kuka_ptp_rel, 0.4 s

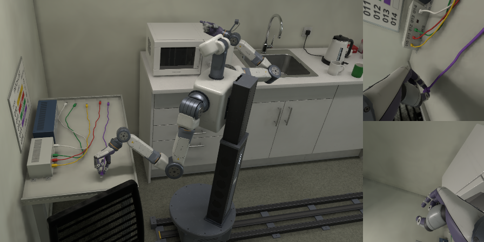R joints 106 130 -67 136 -68 18 -73, 341 -406 573, 62 69 37, 77 -63 -12, 14, tips 15 26 125, 16 67 125, 6 44 75, -10 40 66, -21 39 59. L joints 0 15 29 119 -16 -89 -9, 380 550 43, -28 44 -86, -84 -54 0, 2, tips 15 -34 124, 16 -57 126, 7 -44 68, -10 -40 60, -21 -40 54. Torso joints 655. Base. Camera -519 1539 1303, 36 -74 -57, -87 -49 8

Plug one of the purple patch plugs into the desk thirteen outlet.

R: PTP_REL {A1 -0.18, A2 -0.08, A3 0.04, A4 -0.02, A5 -0.14, A6 -0.12, A7 0.13}
R: GRIP(14.3)
L: PTP_REL {A1 3.86, A2 6.24, A3 0.88, A4 3.22, A5 14.41, A6 -4.23, A7 -11.38}
L: GRIP(0.0)
L: SET_middle({middle_x 0.0, middle_y -0.1, middle_z -3.1})
L: SET_ring({ring_x 0.1, ring_y -0.8, ring_z -1.9})
L: SET_little({little_x -0.5, little_y -1.3, little_z -2.2})
